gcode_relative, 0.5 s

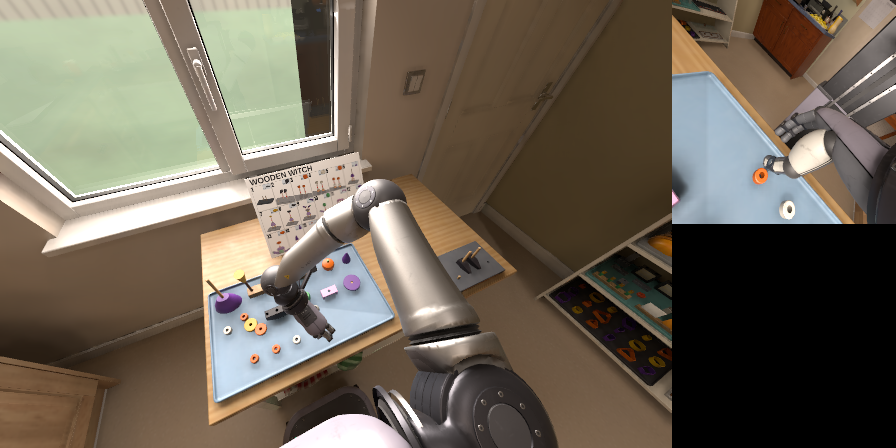R 316 -82 85, 5 -25 -97, -97 -24 1, 30, tips 12 18 104, 20 61 106, 5 61 105, -9 33 55. Base. Head -23 49. Camera 123 -32 720, 61 -26 -75, -40 -92 0

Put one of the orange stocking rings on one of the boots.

G91 G1 X6.0 Y122.5 Z-5.4 A1.4 B-0.3 C-16.9 S30.4
